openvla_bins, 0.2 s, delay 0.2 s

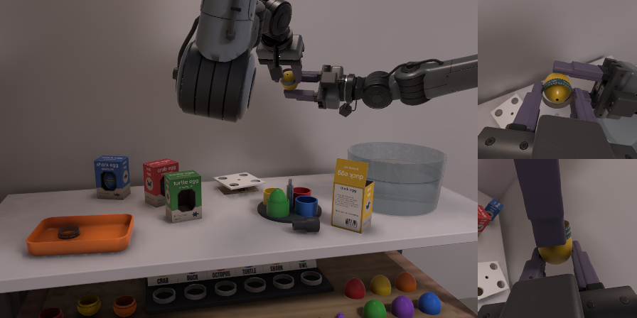R 130 -184 1085, -94 -11 32, 21 -93 30, 39. L 117 -200 1045, 26 41 87, 94 10 -33, 42. Base. Camera 371, 0 -97 -25

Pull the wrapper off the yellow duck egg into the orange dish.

128 128 128 128 128 128 79 109 137 119 132 123 128 87 128 128 128
